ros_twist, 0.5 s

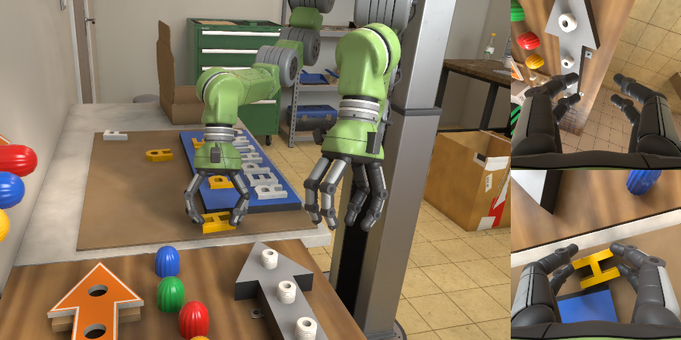R 456 338 852, 9 38 -92, 97 -23 -1, 45, tips 18 -33 146, 18 28 145, -18 42 146, -18 -42 146. L 305 561 962, 18 31 -93, -95 -20 -25, 50, tips 18 33 147, 18 -33 147, -18 -33 147, -18 33 146. Base. Camera 610 1105 1292, -26 -88 -39, -96 26 6

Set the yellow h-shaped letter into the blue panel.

right_twist: {linear: {x: -0.017, y: -0.088, z: 0.091}, angular: {x: -0.01, y: 0.00, z: -0.05}}
right_gripper: {position: 0.067}
right_thumb: {thumb_x: 0.000, thumb_y: 0.000, thumb_z: 0.000}
right_index: {index_x: 0.000, index_y: 0.000, index_z: 0.000}
right_middle: {middle_x: 0.000, middle_y: -0.003, middle_z: 0.000}
right_ring: {ring_x: 0.000, ring_y: 0.003, ring_z: 0.000}
left_twist: {linear: {x: 0.000, y: 0.000, z: 0.000}, angular: {x: 0.00, y: 0.00, z: 0.00}}
left_gripper: {position: 0.051}
left_thumb: {thumb_x: 0.000, thumb_y: 0.000, thumb_z: 0.000}
left_index: {index_x: 0.000, index_y: 0.000, index_z: 0.000}
left_middle: {middle_x: 0.000, middle_y: 0.000, middle_z: 0.000}
left_ring: {ring_x: 0.000, ring_y: 0.000, ring_z: 0.000}
cmd_vel: {linear: {x: 0.000, y: 0.000}, angular: {z: 0.000}}
